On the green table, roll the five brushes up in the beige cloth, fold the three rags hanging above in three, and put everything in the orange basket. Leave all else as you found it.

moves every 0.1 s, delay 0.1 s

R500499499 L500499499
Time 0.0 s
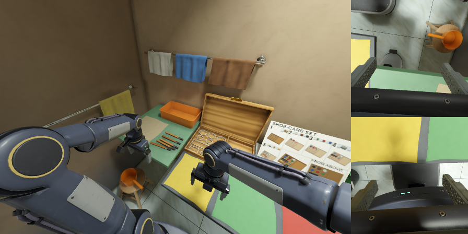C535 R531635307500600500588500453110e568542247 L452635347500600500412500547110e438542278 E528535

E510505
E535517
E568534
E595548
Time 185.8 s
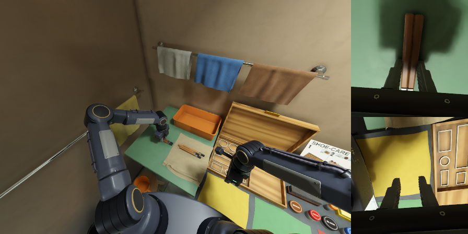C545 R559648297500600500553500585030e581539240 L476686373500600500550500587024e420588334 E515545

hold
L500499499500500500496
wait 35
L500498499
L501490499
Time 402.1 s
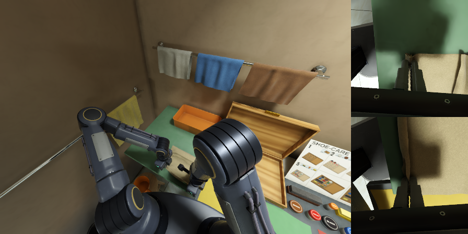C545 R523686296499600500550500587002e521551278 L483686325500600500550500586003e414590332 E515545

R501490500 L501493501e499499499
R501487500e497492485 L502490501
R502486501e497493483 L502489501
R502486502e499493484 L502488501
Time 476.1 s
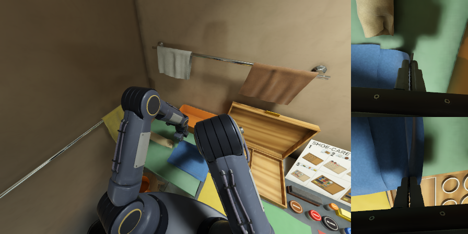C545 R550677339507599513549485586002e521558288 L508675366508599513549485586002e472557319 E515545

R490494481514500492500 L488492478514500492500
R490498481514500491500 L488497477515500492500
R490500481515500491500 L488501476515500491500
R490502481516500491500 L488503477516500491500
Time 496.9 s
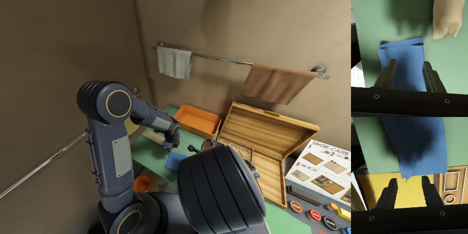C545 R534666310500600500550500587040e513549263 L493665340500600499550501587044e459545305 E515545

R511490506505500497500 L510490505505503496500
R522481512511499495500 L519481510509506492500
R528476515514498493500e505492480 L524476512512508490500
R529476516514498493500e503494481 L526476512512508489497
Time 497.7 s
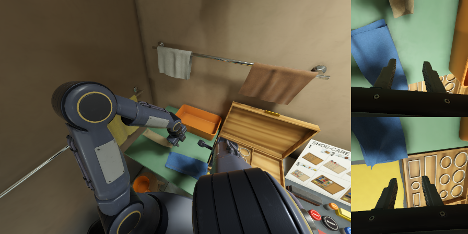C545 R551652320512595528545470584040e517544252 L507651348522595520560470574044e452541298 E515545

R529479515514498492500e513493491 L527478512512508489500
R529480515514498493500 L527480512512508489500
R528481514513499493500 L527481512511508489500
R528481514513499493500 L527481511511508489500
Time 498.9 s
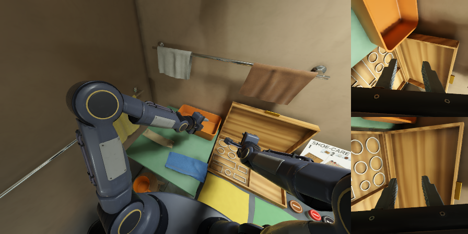C545 R587630339535554577523416549040e554535249 L542629365569554548544416531041e455544303 E515545

R530484512516500492500 L529485513509500486500e520510515
R530485511516500493500 L530485512510500486500e523511516
R530486510515500493500 L529486511510500486500
R529486510516500493500 L528486510510500486500
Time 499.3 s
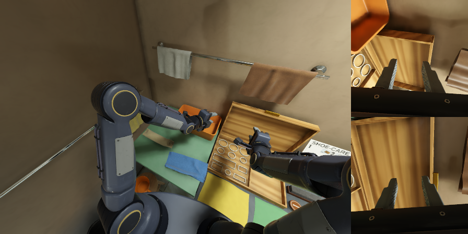C545 R601623345540531586513405528040e563537257 L555623370578532554526405518041e463548310 E515545

R527487510516500493500 L527487510510500486500
R525487510516500493500 L526487510510500486500
R522488509516501492500 L524488509510500486500
R520489508516501492500 L521489508510499485500
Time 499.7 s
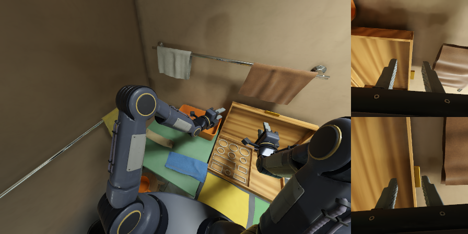C545 R612618349541507591504400506040e566542272 L567617375582508557506400504041e473555317 E515545

R517490508515501492500 L518490507511496486500
R516490507515502492500 L517491507511493488500
R515490506515502493500 L516491506512492488500
R515490506515503492500 L514491507512491488500
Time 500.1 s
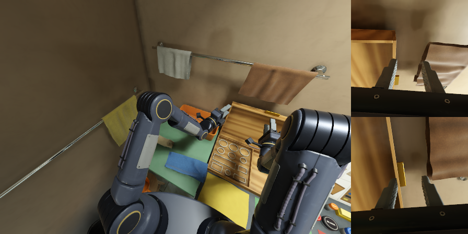C545 R620614353542482589492402484040e569552287 L576613379578483561487402488041e484564322 E515545

R513491506515503492500 L513491506512491488500
R512492505515502492500 L512492505512491488500
R511492505515502492500 L511493505512491488500
R510492505514503492500 L510493504511491488500
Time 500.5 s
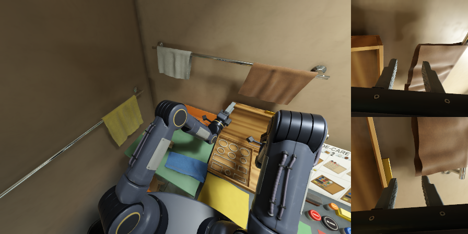C545 R627611356542458581481409463040e574563298 L582610382564459565473409469041e496576324 E515545

R508493504515503493500 L508493503511492488500
R506495503514502493500 L507494502511492489500
R502497501509501495500 L503496501507495493500
R500498500
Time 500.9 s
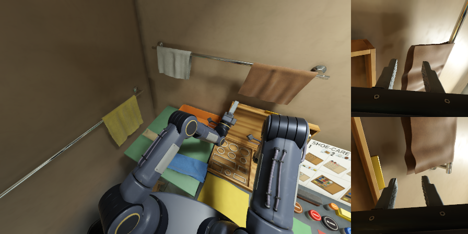C545 R631608358539438568470421446040e578573305 L586608384548439563464421451041e506589324 E515545

L497498499
L498499499500500500500
hold
hold
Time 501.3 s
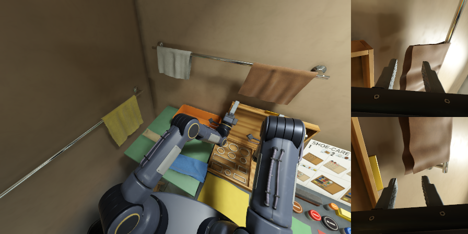C545 R631608358538435566468424444040e579575306 L587607384545436562462423448041e507591324 E515545

R498498499 L498500499
R497498499
hold
hold
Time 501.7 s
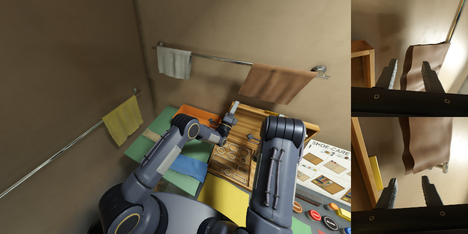C545 R631608358538436566469423444040e578574305 L587607384545436562463423448041e507591324 E515545

R498499499
hold
R501494504 L500495503500499500500
R506485513 L505488511
R508479517 L508483515500498500500
R507477516 L507482514500497500500
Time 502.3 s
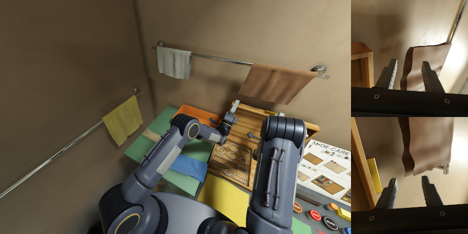C545 R632606361538436566469423444040e578573305 L588605386545436563463423448041e507591324 E515545

R505479512500500500497 L505482510500497500496
R503480508 L503482507
R501483504 L501484503500499500496
R500485501 L499486501
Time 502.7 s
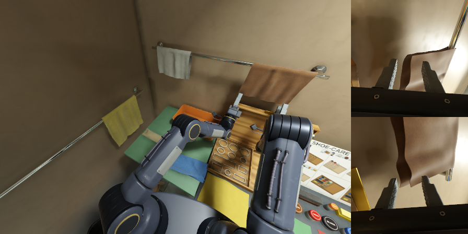C545 R635597366538435566469424444038e577569302 L591598391542436564465423447041e508591323 E515545

R499489499500500500496 L498489499
R499492499 L498491499500500500496
R499495499 L499494499
hold
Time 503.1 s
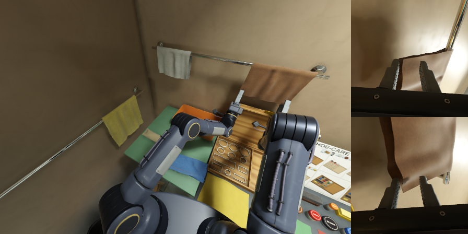C545 R635593367538436566469423444033e576566300 L591594392542437565466423447033e507588323 E515545

R498498499
R498498499500500500496 L498500499500500499496
hold
R499500499500500500495 L498499499500500500495
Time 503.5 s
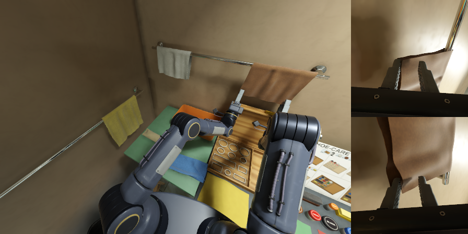C545 R635592367538436566469423444029e576566300 L591593391542436565465423447029e507588323 E515545

hold
L499499499
R498498499
R498498499500500500496 L499499499500500500496
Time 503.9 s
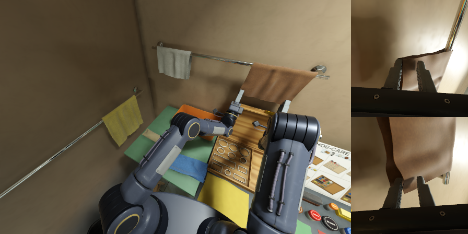C545 R635592367538436566469423444024e576566300 L591593391542436565465423447024e507588323 E515545

R498499499 L498499499
R499500499500500500496 L498499499501500500496
hold
R499499499500500500497
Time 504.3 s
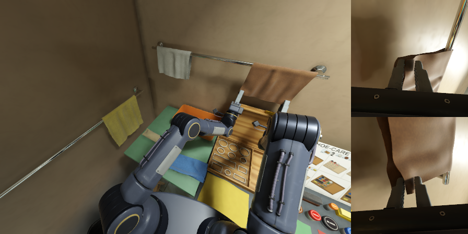C545 R635592367539436566469423444016e576566300 L591594391542436565465423446016e508588323 E515545

R498498499 L498499499500500500497
hold
hold
R498499499500500499496 L499499499500500499496
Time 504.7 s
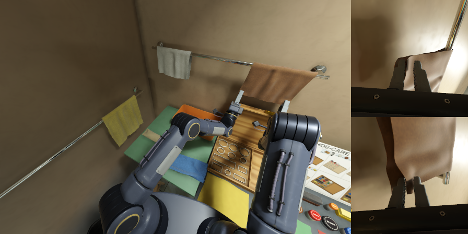C545 R635592367539436567469423444013e576566300 L591594391542436564466423446013e508588323 E515545

R498500498 L498500498
R498500498500500500497 L498500498500500500497
hold
L498498499500500500497
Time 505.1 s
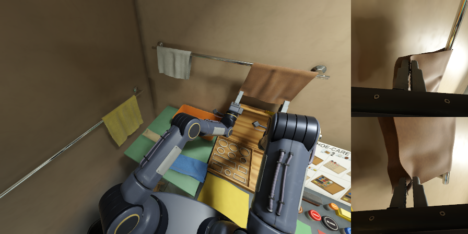C545 R635593367538436567469423444010e576566300 L591594391542436565465423446002e508589323 E515545

hold
R499499499500500500497 L499499499
L499500499500500500505
hold
